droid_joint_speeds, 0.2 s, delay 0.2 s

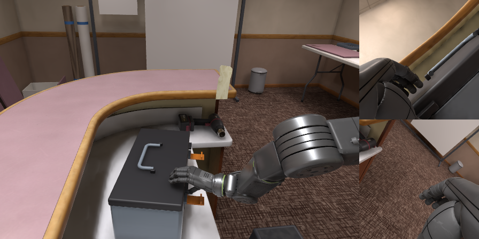R joints 140 11 -113 103 99 -67 88, 472 43 478, 0 0 -100, 100 0 0, 81, tips 13 -10 103, 18 89 104, 3 90 105, -11 90 102, -24 88 86. L joints 92 91 -147 94 -19 -72 146, 350 695 168, 32 63 -71, -33 -63 -70, 52, tips 12 -7 105, 18 -72 105, 3 -72 105, -10 -72 102, -23 -73 92. Torso joints 772. Camera -258 793 703, 88 -13 -45, -13 -99 3

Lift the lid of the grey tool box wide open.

[0.01, 0.00, 0.01, -0.01, 0.01, -0.01, -0.02, 0.00, 0.000, 0.000, 0.000, 0.000, 0.000, 0.000, 0.000, 0.000, 0.000, 0.000, 0.000, 0.000, 0.000, 0.000, 0.000, -0.59, 0.36, 1.09, 0.27, 0.10, 0.23, -0.54, 0.36, 0.000, 0.000, 0.000, 0.000, 0.000, 0.000, 0.000, 0.000, 0.000, 0.000, 0.000, 0.000, 0.000, 0.000, 0.000, -0.007]
